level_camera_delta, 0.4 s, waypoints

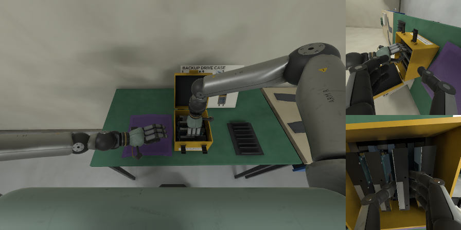R 110 645 343, 0 100 -4, 1 -4 -100, 21, tips 0 -21 145, 23 18 147, 0 17 147, -23 17 147. L -60 551 260, 87 41 28, -41 91 -7, 63, tips 0 41 145, 23 -40 146, 0 -40 147, -23 -40 146. Base. Head 0 55. Camera 1555, 0 82 57, 100 0 0

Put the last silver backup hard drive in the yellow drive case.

R500505497501500499504t500498499i500504500m500504500r500503500 L464520520523518532485t500493500i500507500m500508500r500507500 B500500500
